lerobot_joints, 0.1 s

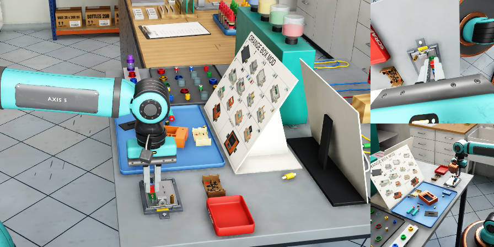R joints 4 -24 120 0 84 -96, 412 -22 60, 0 1 -100, -100 -4 0, 11. Camera 354 -1066 756, 11 89 -45, 99 -12 1
{"j1.pos": 3.7, "j2.pos": -23.8, "j3.pos": 120.4, "j4.pos": 0.3, "j5.pos": 83.6, "j6.pos": -96.0, "grip.pos": 10}

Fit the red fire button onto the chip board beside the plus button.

{"j1.pos": 3.6, "j2.pos": -23.8, "j3.pos": 121.4, "j4.pos": 0.3, "j5.pos": 82.5, "j6.pos": -95.9, "grip.pos": 0}
